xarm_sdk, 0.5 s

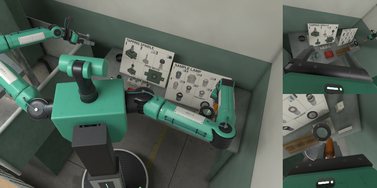R 167 -727 1085, -1 -1 -100, -68 -74 1, 25. L 562 43 1346, 23 -78 -58, -85 -45 27, 110. Base. Camera -562 -188 2283, 59 -5 -81, -9 -100 -1
right.set_servo_cartesian([167.0, -727.4, 1084.9, 179.3, 0.2, -42.5])
right.set_gripper_position(192)
left.set_servo_cartesian([562.4, 42.6, 1345.7, 155.1, -50.3, -42.3])
left.set_gripper_position(850)
base.move(0.0, 0.0, 0.0)

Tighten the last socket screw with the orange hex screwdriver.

right.set_servo_cartesian([168.8, -726.9, 1084.3, 179.7, 0.5, 19.9])
right.set_gripper_position(0)
left.set_servo_cartesian([562.2, 42.5, 1345.2, 155.2, -50.4, -42.3])
base.move(-0.1, 0.0, 0.0)
